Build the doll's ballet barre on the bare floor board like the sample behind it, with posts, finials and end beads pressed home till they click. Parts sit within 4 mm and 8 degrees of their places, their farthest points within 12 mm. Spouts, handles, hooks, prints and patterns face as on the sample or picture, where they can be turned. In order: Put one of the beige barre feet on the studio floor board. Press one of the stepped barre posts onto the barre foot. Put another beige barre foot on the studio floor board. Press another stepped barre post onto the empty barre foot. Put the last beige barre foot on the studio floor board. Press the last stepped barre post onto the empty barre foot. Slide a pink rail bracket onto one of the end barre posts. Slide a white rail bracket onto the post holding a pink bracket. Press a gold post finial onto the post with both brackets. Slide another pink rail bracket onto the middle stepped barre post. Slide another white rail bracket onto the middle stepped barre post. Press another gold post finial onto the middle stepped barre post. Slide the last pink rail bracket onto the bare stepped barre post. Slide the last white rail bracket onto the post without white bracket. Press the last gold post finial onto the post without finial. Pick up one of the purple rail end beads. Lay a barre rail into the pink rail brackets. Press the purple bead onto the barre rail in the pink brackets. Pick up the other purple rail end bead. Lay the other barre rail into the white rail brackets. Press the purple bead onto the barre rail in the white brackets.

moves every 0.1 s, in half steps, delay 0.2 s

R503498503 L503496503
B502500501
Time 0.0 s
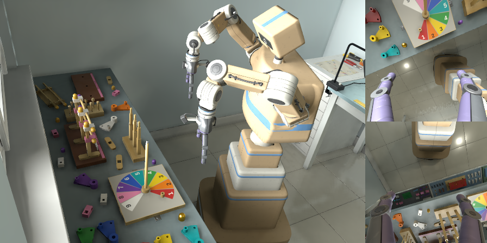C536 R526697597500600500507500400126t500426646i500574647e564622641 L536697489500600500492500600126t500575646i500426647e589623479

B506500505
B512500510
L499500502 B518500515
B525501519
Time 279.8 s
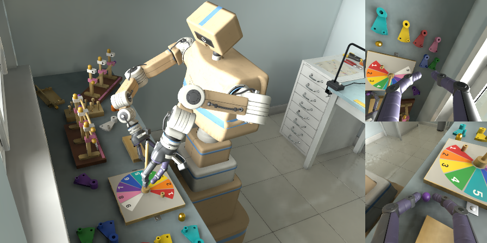C536 R490757534556567452435500424020t500482646i500519647e463700620 L492691437467593485439467428020t500518646i500482647e567632463

Rt500501500i500497500
Rt500506498i500493498
Rt500508497i500490496
Rt500507497i500491496
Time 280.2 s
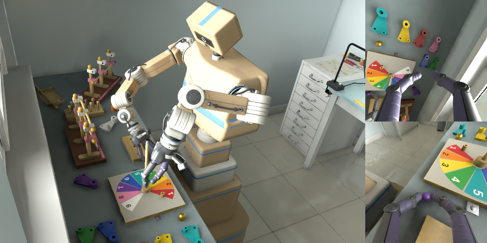C536 R490757534556567452435500424016t500484646i500516646e463700620 L492691437467593485439467428020t500518646i500482647e567632463

Rt500506498i500492497
Rt500505499i500493498
Rt500506498i500492497
R502494501i500491497
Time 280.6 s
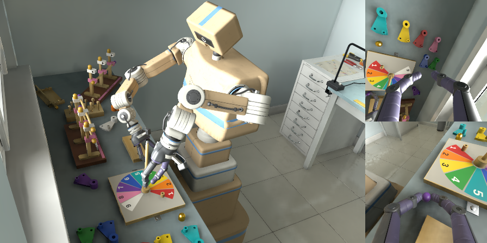C536 R490757534556567452435500424014t500485646i500516646e463700620 L492691437467593485439467428020t500518646i500482647e567632463

R502484501t500505498i500493498
R503472503i500494498
R511460509t500504499
R524452515t500503499i500495499
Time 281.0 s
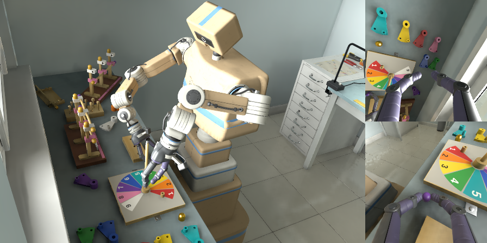C536 R490755533556567452435500424014t500485646i500516646e462700620 L492691437467593485439467428020t500518646i500482647e567632463

R545460524
R558472530t500503499i500496499
R555484527t500502499i500497499
R538490520
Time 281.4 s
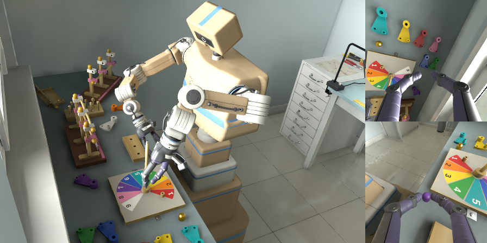C536 R497747537556567451435500424015t500485646i500516647e461700624 L492691437467593485439467428020t500518646i500482647e567632463

R521494512i500498499
Rt500501499
Rt500502500
Rt500503499i500495498
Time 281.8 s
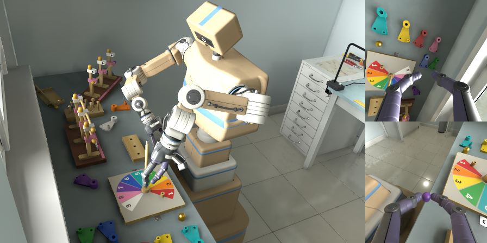C536 R504746540556567451435500424016t500484646i500517647e461704627 L492691437467593485439467428020t500518646i500482647e567632463

Rt500506498i500491497
B499496493
B498490481
R501498506498500499500i500493498 B496483466
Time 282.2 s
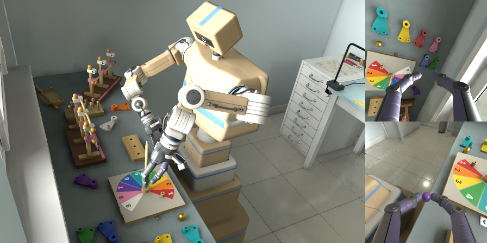C536 R504746540556567451434500425014t500485646i500516646e461704628 L491691437466593485439467428020t500518646i500482647e566632464

Rt500504499i500494498 B494476454
B491470442
R502496504 B490466434
Ri500495499 B489463427
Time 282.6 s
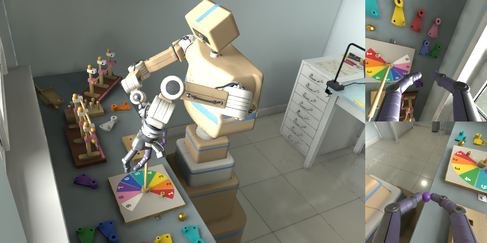C536 R496746558550567444425500434015t500485646i500516646e466704650 L470691457465593490430467437020t500518646i500482647e548632474

Rt500503499 B489461425
Ri500496499 B489461424
Rt500502499i500497499 B489462426
B490466433
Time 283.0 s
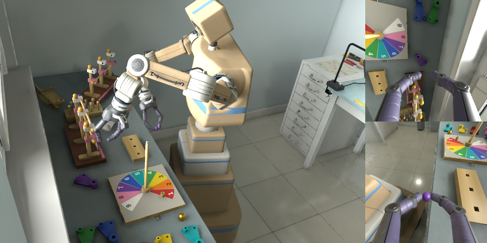C536 R489746585538567436414500449015t500485646i500516647e475704677 L445691491464593497419467451020t500518646i500482647e528632489

Rt500501499i500498499 B491469440
B494475452
B495481463
Rt500504499i500494498 B497489478
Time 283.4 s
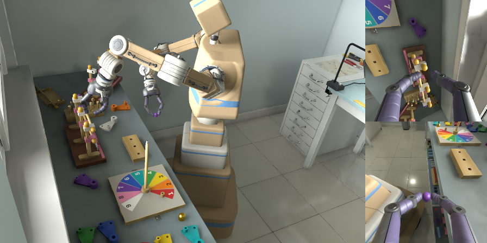C536 R488746616524567429405500468016t500484646i500516646e496704712 L425691533464593504411467469020t500518646i500482647e503632517

Rt500507498i500490497 B499495489
Rt500508498i500489496 B503497491
B509496480
Rt500506498i500492497 B515492466
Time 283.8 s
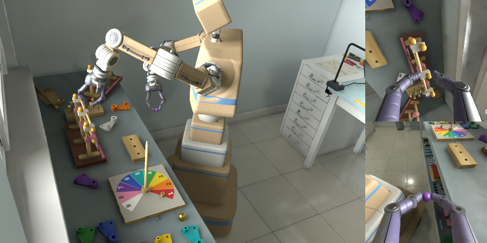C536 R488746622520567428404500473014t500485646i500516646e500704718 L422691542464593506410466473020t500518646i500482647e499632523

Rt500504498i500494498 B520489454
Rt500503499i500495499 B524486443
Rt500502499i500496499 L504496501 B527484434
Ri500497499 B530482427
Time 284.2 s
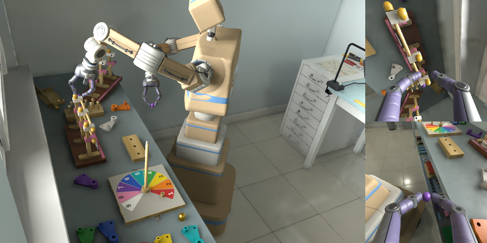C536 R481746635512567426401500483014t500485646i500516646e503704728 L406691564465593510407467483020t500518646i500482647e483632534

Rt500502499i500497499 B531482424
Ri500498499 B531482425
B530483429
Ri500497499 B528484434
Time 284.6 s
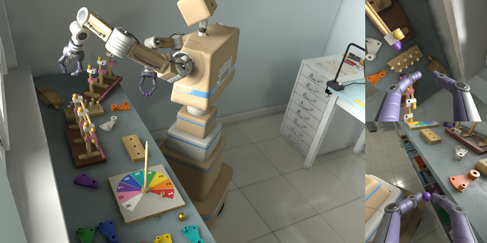C536 R472746663496567425400500505015t500484646i500516647e513704747 L383691609468593517406467504020t500518646i500482647e453632562

Rt500503499i500494498 B524486443
Rt500504499i500492498 B520488452
Ri500492497 B514491465
Rt500505499 B509495478
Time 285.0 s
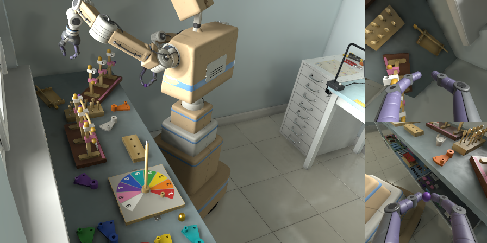C536 R469746687483567427403500523015t500485646i500516646e526704763 L372691651471593523408467521020t500518646i500482647e431632593

Rt500504499i500495499
Rt500503499i500497499
Ri500498500
Rt500502499i500498499
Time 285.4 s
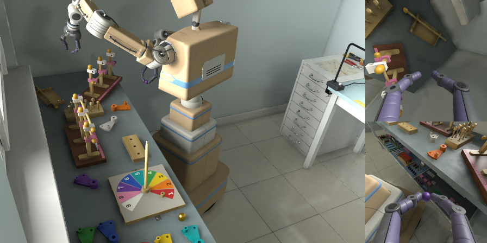C536 R469746694479567429404500529015t500484646i500516646e532704769 L370691663473593524409467526020t500518646i500482647e425632605

hold
Ri500498499
hold
Ri500497499
